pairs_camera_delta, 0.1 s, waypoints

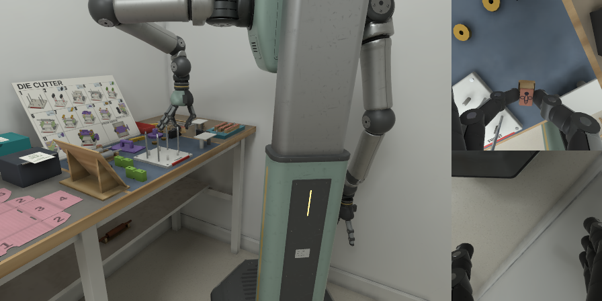R 529 371 1284, 3 94 35, -22 -34 92, 126, tips 0 -75 145, 23 74 147, 0 74 147, -23 74 147. L -177 -102 1157, -3 94 34, 92 -11 38, 13, tips 0 16 145, 23 -92 138, 0 -15 147, -23 -92 138. Base. Camera 1207, 2 -94 -34

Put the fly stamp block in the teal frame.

R: position x=+0 y=+0 z=+0 rotation rx=-0.1 ry=-0.3 rz=+0.0 thumb thumb_x=+0 thumb_y=+0 thumb_z=+0 index index_x=+0 index_y=+0 index_z=+0 middle middle_x=+0 middle_y=+0 middle_z=+0 ring ring_x=+0 ring_y=+0 ring_z=+0 | L: position x=+16 y=-26 z=+73 rotation rx=+1.0 ry=-39.7 rz=-14.1 grip=-13 thumb thumb_x=+0 thumb_y=-6 thumb_z=-2 index index_x=+0 index_y=-1 index_z=-1 middle middle_x=+0 middle_y=+9 middle_z=-3 ring ring_x=+0 ring_y=-2 ring_z=-2 | base forward=+1 left=+1 turn_left=+0.0
